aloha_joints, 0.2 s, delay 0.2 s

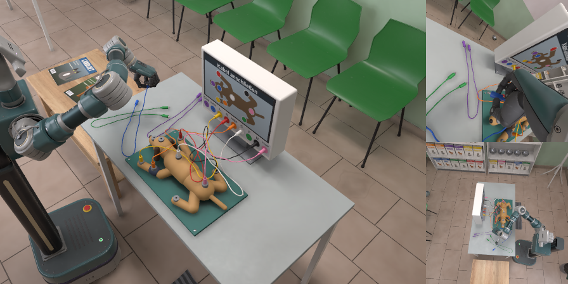R joints 123 18 -108 97 -95 94 -89, 543 -16 207, -9 -19 -98, 93 -36 -2, 2, tips 18 35 105, 19 58 108, 6 45 62, -10 43 56, -22 42 51. Torso joints 577. Base. Camera 146 -1198 1209, 35 58 -74, 86 -51 0
[2.138, 0.308, -1.887, 1.700, -1.665, 1.635, -1.550, 0.02, 0.018, 0.035, 0.105, 0.019, 0.058, 0.108, 0.006, 0.045, 0.062, -0.010, 0.043, 0.056, -0.022, 0.042, 0.051, 0.577, 0.000, 0.000, 0.000]

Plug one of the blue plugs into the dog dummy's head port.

[2.231, 0.450, -2.004, 1.850, -1.703, 1.710, -1.818, 0.00, 0.019, 0.039, 0.103, 0.019, 0.051, 0.105, 0.006, 0.044, 0.063, -0.010, 0.042, 0.056, -0.022, 0.042, 0.051, 0.576, 0.000, 0.000, 0.000]
